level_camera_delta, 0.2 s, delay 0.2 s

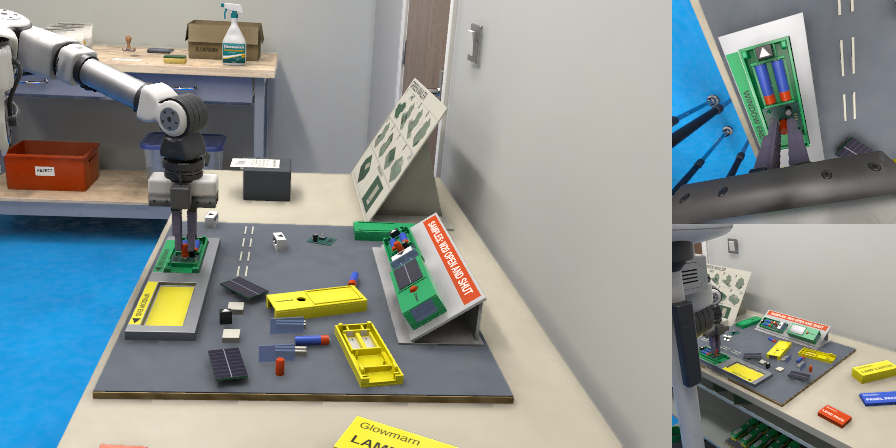R -239 465 1175, 0 100 0, 100 0 5, 11. Base. Camera 1346, 2 33 94, 100 -5 0

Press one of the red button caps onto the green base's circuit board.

R500510500500500500489 B500500500
